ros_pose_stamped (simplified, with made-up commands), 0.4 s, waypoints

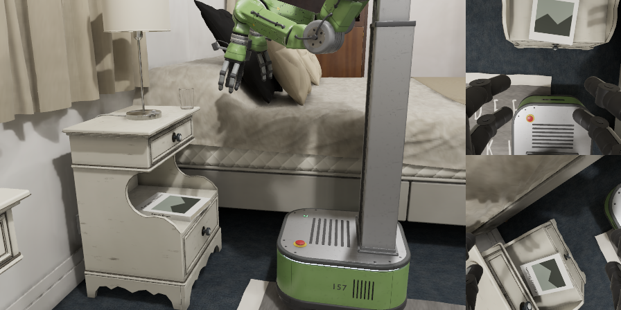R 371 -181 839, 17 -30 -94, -84 46 -30, 126, tips 18 -74 147, 18 74 147, -18 74 147, -18 -74 147. L 409 63 802, 24 1 -97, 0 -100 0, 71, tips 18 47 147, 18 -40 147, -18 -40 147, -18 40 147. Camera 31 1533 968, 23 -94 -26, -97 -24 -2
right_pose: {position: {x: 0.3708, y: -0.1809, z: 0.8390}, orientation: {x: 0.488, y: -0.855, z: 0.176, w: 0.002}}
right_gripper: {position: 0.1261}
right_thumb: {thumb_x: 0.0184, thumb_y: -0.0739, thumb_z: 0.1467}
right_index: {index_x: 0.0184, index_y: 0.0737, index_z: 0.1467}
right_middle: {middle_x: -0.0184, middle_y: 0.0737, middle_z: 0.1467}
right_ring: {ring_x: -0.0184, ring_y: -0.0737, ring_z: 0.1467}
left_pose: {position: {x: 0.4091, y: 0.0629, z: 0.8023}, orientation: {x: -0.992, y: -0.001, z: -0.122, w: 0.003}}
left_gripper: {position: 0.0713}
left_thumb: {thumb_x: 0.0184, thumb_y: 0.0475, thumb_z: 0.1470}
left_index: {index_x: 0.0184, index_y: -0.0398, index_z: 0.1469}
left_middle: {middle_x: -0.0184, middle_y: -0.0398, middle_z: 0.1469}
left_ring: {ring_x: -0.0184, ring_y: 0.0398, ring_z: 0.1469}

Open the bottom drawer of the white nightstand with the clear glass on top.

right_pose: {position: {x: 0.3924, y: -0.1673, z: 0.8266}, orientation: {x: 0.694, y: -0.676, z: 0.249, w: -0.001}}
right_thumb: {thumb_x: 0.0184, thumb_y: -0.0738, thumb_z: 0.1467}
right_index: {index_x: 0.0184, index_y: 0.0736, index_z: 0.1467}
right_ring: {ring_x: -0.0184, ring_y: -0.0736, ring_z: 0.1467}
left_pose: {position: {x: 0.4276, y: 0.0436, z: 0.7453}, orientation: {x: -0.980, y: -0.002, z: -0.197, w: 0.000}}
left_gripper: {position: 0.0553}
left_thumb: {thumb_x: 0.0184, thumb_y: 0.0396, thumb_z: 0.1470}
left_index: {index_x: 0.0184, index_y: -0.0325, index_z: 0.1469}
left_middle: {middle_x: -0.0184, middle_y: -0.0325, middle_z: 0.1469}
left_ring: {ring_x: -0.0184, ring_y: 0.0325, ring_z: 0.1469}
